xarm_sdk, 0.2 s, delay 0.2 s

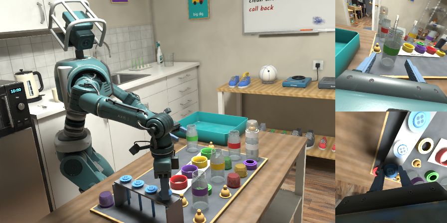R 223 -760 930, -1 0 -100, 29 96 0, 38. L 448 -224 874, 46 -86 -20, -88 -48 1, 80. Base. Camera 50 -1553 1421, 23 93 -29, 96 -26 -8
right.set_servo_cartesian([222.7, -759.7, 929.8, -179.8, -0.3, 162.9])
right.set_gripper_position(291)
left.set_servo_cartesian([448.4, -224.3, 873.9, 176.8, -78.7, -58.5])
left.set_gripper_position(618)
base.move(0.0, 0.0, 0.0)

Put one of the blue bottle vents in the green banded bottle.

right.set_servo_cartesian([221.9, -759.2, 1015.6, -180.1, 0.1, 163.4])
right.set_gripper_position(268)
left.set_servo_cartesian([473.1, -266.1, 862.6, 176.8, -78.7, -58.4])
base.move(0.0, 0.2, 0.0)
